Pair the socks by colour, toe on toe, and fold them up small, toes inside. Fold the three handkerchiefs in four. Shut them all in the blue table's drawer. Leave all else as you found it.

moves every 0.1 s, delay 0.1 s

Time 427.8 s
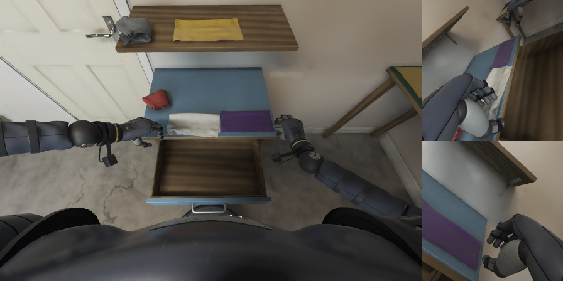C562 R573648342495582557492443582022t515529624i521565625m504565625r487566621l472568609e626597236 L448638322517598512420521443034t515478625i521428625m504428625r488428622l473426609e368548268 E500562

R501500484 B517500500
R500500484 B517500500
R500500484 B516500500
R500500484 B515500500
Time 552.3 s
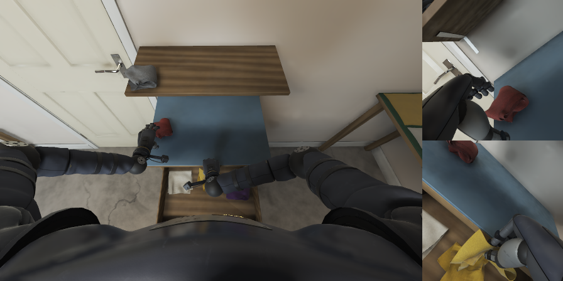C562 R497700311499599512488488598000t513539625i522548625m504551626r487547622l473549609e570614289 L434680349500587550501550413080t515501625i521406626m504406625r487405622l472404607e388589282 E500562

R501512492508501501500
R500511493507501501500
R500512493507501501500
R500512493506501501500
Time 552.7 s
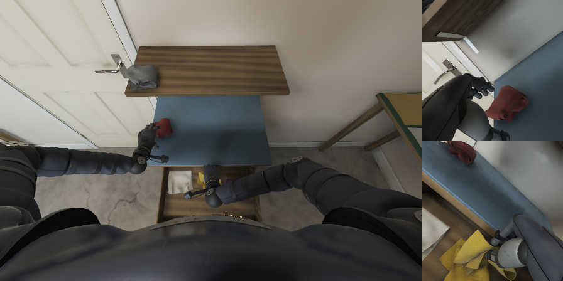C562 R497706309498597523489477597000t513539625i522548625m504551626r487547622l473549609e566619283 L434680349500587550501550413080t515501625i521406626m504406625r487405622l472404607e388589282 E500562

R500511493506501501500e495512482
R500510494506501501500e496512481
R501507495
hold
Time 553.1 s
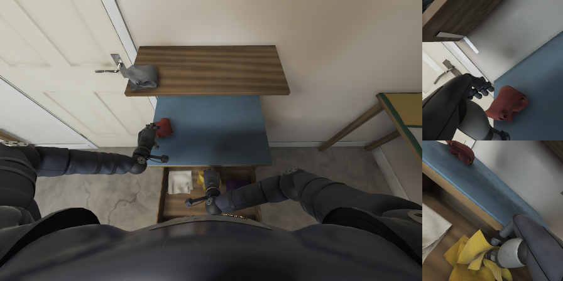C562 R497709306497595530491469595000t513539625i522548625m504551626r487547622l473549609e565622277 L434680349500587550501550413080t515501625i521406626m504406625r487405622l472404607e388589282 E500562

hold
hold
R500491502497500499500 L500501505
R500482503495500499500 L500501509
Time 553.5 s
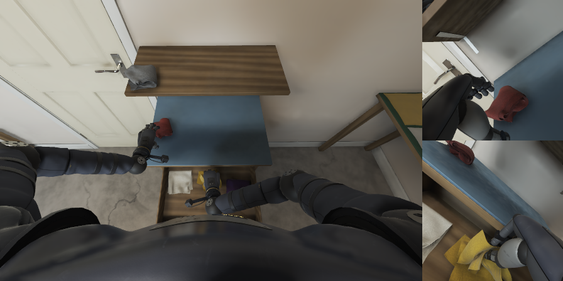C562 R497708307497596529491471595000t513539625i522548625m504551626r487547622l473549609e566622278 L434680350500587550501550413080t515501625i521406626m504406625r487405622l472404607e388589282 E500562

R500479504493500499500 L500501511499500500500
R500480504493500499500 L500502511
R500477503493499499500e512488515 L499502510
R499474500492498500500e513487516 L499501510499500500500
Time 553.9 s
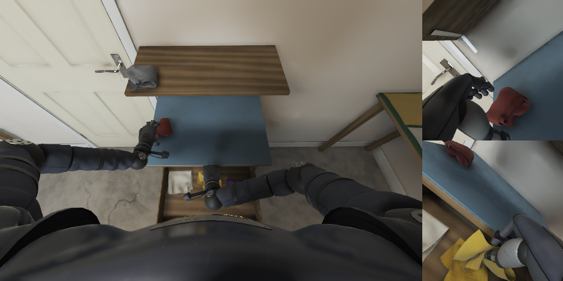C562 R497699307498598519490481598000t513539625i522548625m504551626r487547622l473549609e571618283 L433681355500587549501549413080t515501625i521406626m504406625r487405622l472404607e389589284 E500562

R499473499492498499500e512487515 L499501510
R500473499493498499500e511488513 L500501510
R499473500493497499500e510487512 L500502510
R499474499492497499500e509487512 L500502511499500500500
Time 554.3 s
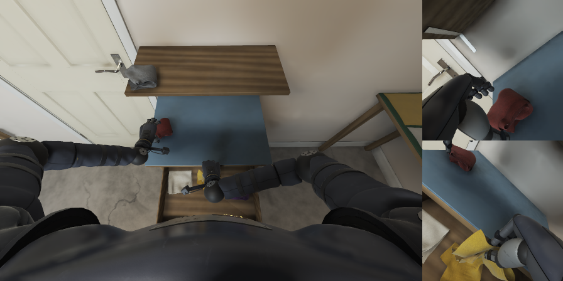C562 R497686307499600506486494599000t513539625i522548625m504551626r487547622l473549609e576612289 L433682360500588548501548412080t515501625i521406626m504406625r487405622l472404607e391590286 E500562

R498476497494495499500e507488512 L499502511
R496477496495492499500e506488512 L499501510
R496478495496490499500e505487512
R495478495496490499500 L500500501
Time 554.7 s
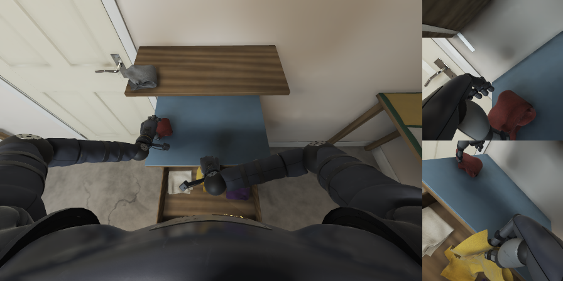C562 R495677305500600500476500597000t513539625i522548625m504551626r487547622l473549609e579607294 L433682363500588547501547412080t515501625i521406626m504406625r487405622l472404607e393590287 E500562

R495478495496490499500 L500500500
R495478495496490499500
R496478495496490498500
R496479495496491498500e500485513
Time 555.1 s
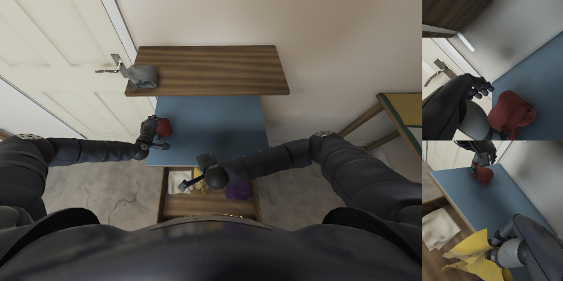C562 R493667302503600494461507592000t513539625i522548625m504551626r487547622l473549609e580601299 L433682363500588547501547412080t515501625i521406626m504406625r487405622l472404607e393590287 E500562

R495487497497490499500
R494496499498489499500
R494499500499490499500
R493500499499490499500
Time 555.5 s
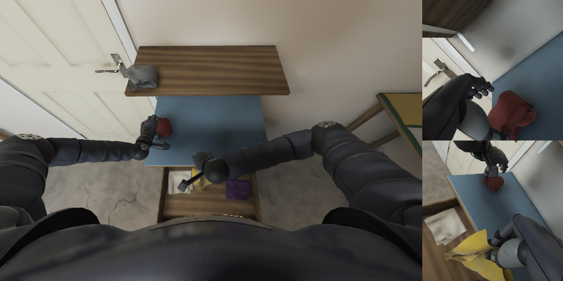C562 R491664302506599492448510585000t513539625i522548625m504551626r487547622l473549609e579597303 L433682363500588547501547412080t515501625i521406626m504406625r487405622l472404607e393590287 E500562

R493500499499489499500
R494500500499489499500
R494499500499489499500
R493499499499490499500e493490508
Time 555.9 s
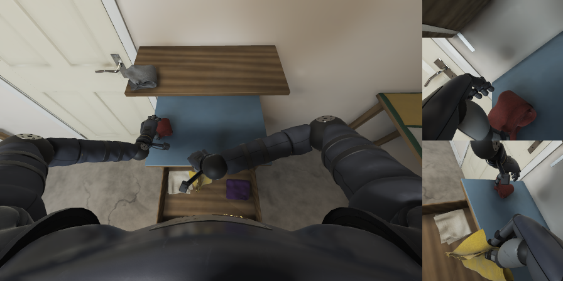C562 R488664301509599491435512575000t513539625i522548625m504551626r487547622l473549609e578594305 L433682363500588547501547412080t515501625i521406626m504406625r487405622l472404607e393590287 E500562

R493499499500490499500
R494500499500489498500
R494500499499489498500
R494499499499490499500
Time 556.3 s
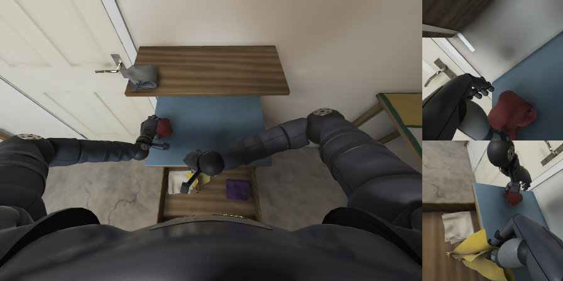C562 R486664301513599492424515563000t513539625i522548625m504552626r487547622l473549609e574590308 L433682363500588547501547412080t515501625i521406626m504406625r487405622l472404607e393590287 E500562

R494499500499490499500
R494500499499489499500
R493500499499489499500
R493499500499490499500
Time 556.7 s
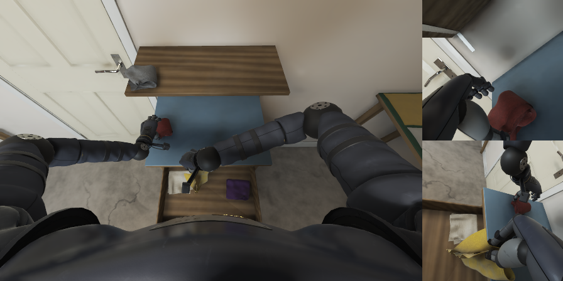C562 R483664301516599494415517550000t513539625i522548625m504552626r487547622l473549609e571587311 L433682363500588547501547412080t515501625i521406626m504406625r487405622l472404607e393590287 E500562

R493499499499490499500
R494499499499489499500
R494500499499489499500e489488507
R494499499499490499500
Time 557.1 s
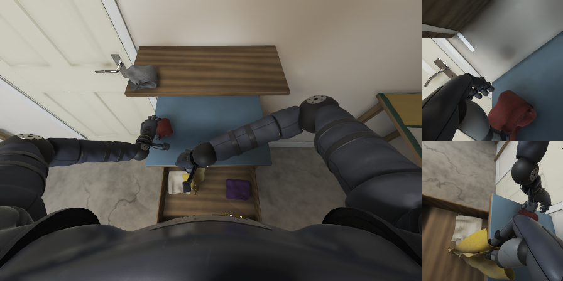C562 R480663300518598495408519536000t512539625i522548625m504552626r487547622l473549609e567583314 L433682363500588547501547412080t515501625i521406626m504406625r487405622l472404607e393590287 E500562

R494499499499490499500
R494500499499489498500
R494500499499489498500
R493499500499490499500
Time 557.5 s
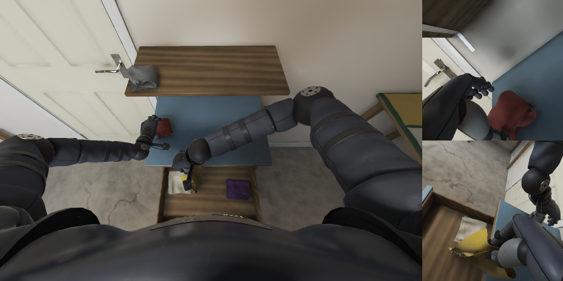C562 R477663300522598497404522518000t512539625i522548625m504552626r487547622l473549609e562579316 L433682363500588547501547412080t515501625i521406626m504406625r487405622l472404607e393590287 E500562

R494499499499490499500e492498501
R494499499499489499500e495503499
R494500499499489499500
R494500499500490499500
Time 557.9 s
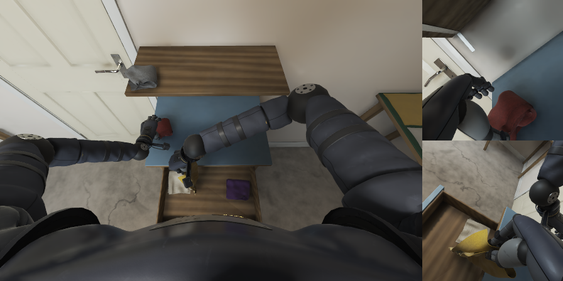C562 R475663300523597499403523504000t512539625i522548625m504552626r487547622l473549609e559578316 L433682363500588547501547412080t515501625i521406626m504406625r487405622l472404607e393590287 E500562

hold
hold
hold
hold
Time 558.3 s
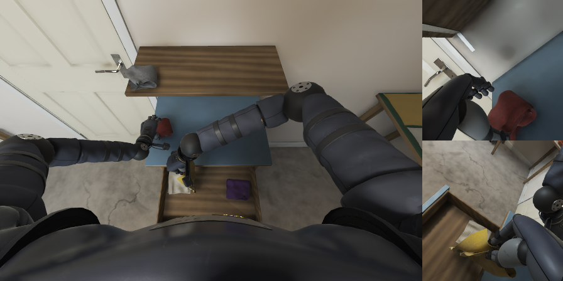C562 R474663300524597500403524500000t512539625i522548625m504552626r487547622l473549609e557577316 L433682363500588547501547412080t515501625i521406626m504406625r487405622l472404607e393590287 E500562

hold
hold
hold
hold
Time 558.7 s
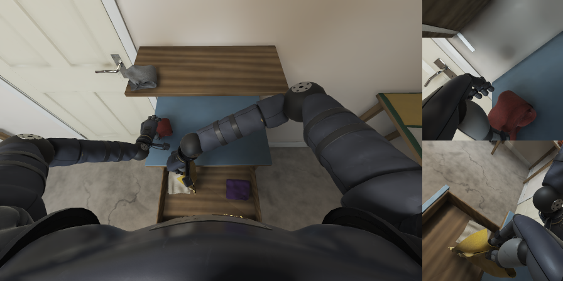C562 R474663300524597500403524500000t512539625i522548625m504552626r487547622l473549609e557577316 L433682363500588547501547412080t515501625i521406626m504406625r487405622l472404607e393590287 E500562

R500505501
R501511502500499500500
R502514502
R502513502
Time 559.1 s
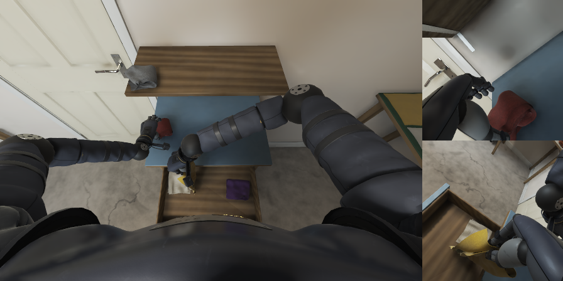C562 R474667300524597501403524499000t512539625i522548625m504552626r487547622l473549609e557580315 L433682363500588547501547412080t515501625i521406626m504406625r487405622l472404607e393590287 E500562

R506510501
R510506500e512508497
R513504500e515510496
R513504500e515508496
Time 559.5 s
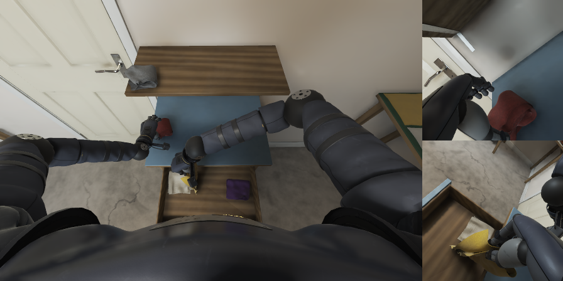C562 R478670301524597501403524499000t512539625i522548625m504552626r487547622l473549609e561583314 L433682363500588547501547412080t515501625i521406626m504406625r487405622l472404607e393590287 E500562

R513504500e513505497
R512504499
R512504500
R512504500
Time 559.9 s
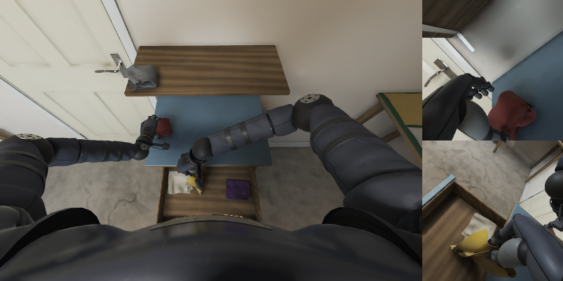C562 R484672301524597501403524499000t512539625i522548625m504552626r487547622l473549609e567584313 L433682363500588547501547412080t515501625i521406626m504406625r487405622l472404607e393590287 E500562

R513505500
R515506500
R515507500
R514507500
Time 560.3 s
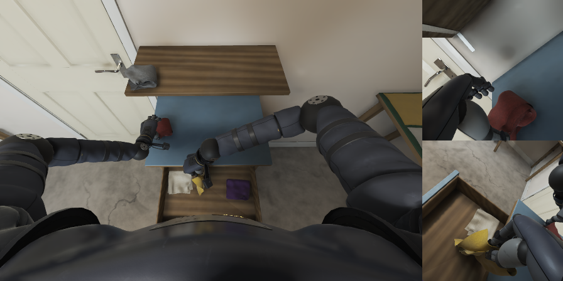C562 R489674301524597501403524499000t512539625i522548625m504552626r487547622l473549609e571585312 L433682363500588547501547412080t515501625i521406626m504406625r487405622l472404607e393590287 E500562

R514506500
R515506500
R514508500
R513510500499500499500
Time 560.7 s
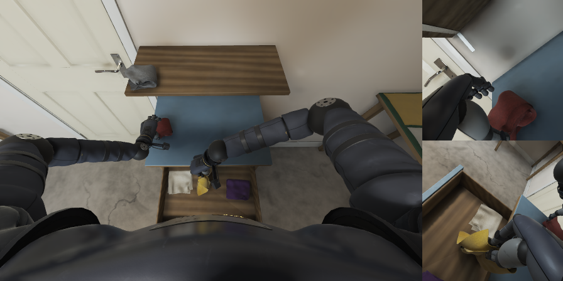C562 R496677301524597501403524499000t512539625i522548625m504552626r487547622l473549609e577585311 L433682363500588547501547412080t515501625i521406626m504406625r487405622l472404607e393590287 E500562

R513511500
R513511499500500499500
R513510500
R512510500500500499500
